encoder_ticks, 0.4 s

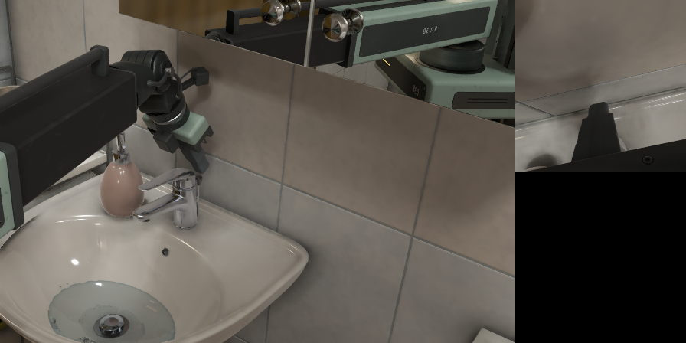R joints 28 251 -11 -58 20, 828 -464 952, 39 -39 -84, -71 -70 0, 0. Torso joints 666. Camera -234 -350 1513, 86 -18 -47, -17 -98 7
2369,251,1923,1384,2278,0,666

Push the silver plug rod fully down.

2345,176,1802,1539,2375,37,666
